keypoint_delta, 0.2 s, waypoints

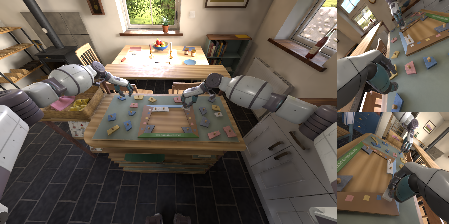R 137 575 570, -7 100 3, -96 -8 26, 0, tips 22 47 153, 34 70 155, 9 66 154. L -333 578 694, 6 100 6, -97 7 -23, 27, tips 21 -34 154, 34 -82 154, 9 -82 154. Base. Head 0 49. Camera 663, 0 75 66, 100 0 0

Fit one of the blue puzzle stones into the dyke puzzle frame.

R476501510494500503502500493t500506498i500498499m500498499 L460502513505500501495500504t500500500i501500500m500499500 B500500500 E500499
